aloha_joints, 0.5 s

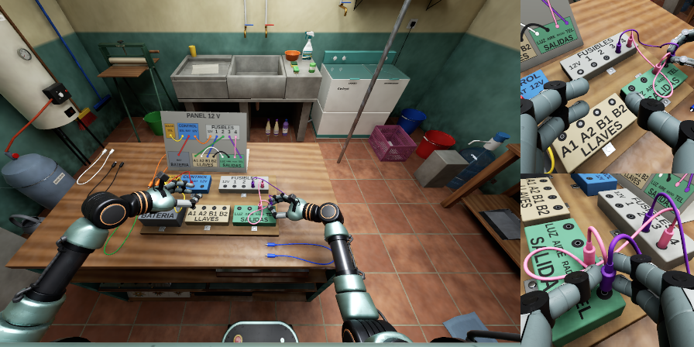R joints 4 -1 88 59 -63 7, 549 -47 97, 47 78 -43, 88 -45 14, 5, tips 0 -12 145, 12 9 146, -12 11 147. L joints -8 42 127 60 -56 73, 501 221 242, 62 -53 -58, -64 -77 0, 32, tips 0 25 145, 12 -24 146, -12 -24 147. Torso joints 836. Base. Head 0 48. Camera 132 1 746, 67 0 -74, 0 -100 0
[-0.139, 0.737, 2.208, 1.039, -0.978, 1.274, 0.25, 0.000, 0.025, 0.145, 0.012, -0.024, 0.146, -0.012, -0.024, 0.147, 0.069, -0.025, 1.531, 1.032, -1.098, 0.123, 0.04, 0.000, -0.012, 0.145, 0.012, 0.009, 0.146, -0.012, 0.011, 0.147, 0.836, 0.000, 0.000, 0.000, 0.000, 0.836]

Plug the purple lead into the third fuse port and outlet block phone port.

[-0.138, 0.737, 2.206, 1.041, -0.978, 1.272, 0.26, 0.000, 0.025, 0.145, 0.012, -0.024, 0.146, -0.012, -0.024, 0.146, 0.076, -0.021, 1.488, 1.048, -1.092, 0.093, 0.00, 0.000, 0.005, 0.136, 0.012, -0.003, 0.140, -0.012, -0.005, 0.140, 0.836, 0.000, 0.000, 0.000, 0.000, 0.837]
